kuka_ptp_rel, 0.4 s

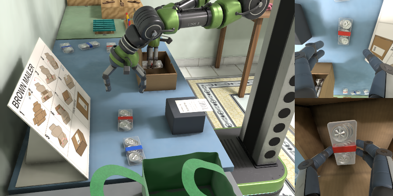R joints -32 22 55 -37 -95 -54, 536 -25 859, 11 0 -99, -1 100 0, 48, tips 0 -31 145, 12 33 147, -12 33 147. L joints 15 25 65 21 -54 156, 674 335 944, -1 -11 -99, 100 -7 0, 90, tips 0 54 146, 12 -53 147, -12 -53 147. Torso joints 784. Base. Camera 722 1138 1416, -13 -83 -54, -99 14 2

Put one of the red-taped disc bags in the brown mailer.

R: PTP_REL {A1 0.00, A2 2.65, A3 -8.60, A4 0.01, A5 4.79, A6 3.54}
R: GRIP(32.5)
L: PTP_REL {A1 -0.01, A2 -0.05, A3 0.11, A4 -0.02, A5 -0.04, A6 0.03}
L: GRIP(90.5)
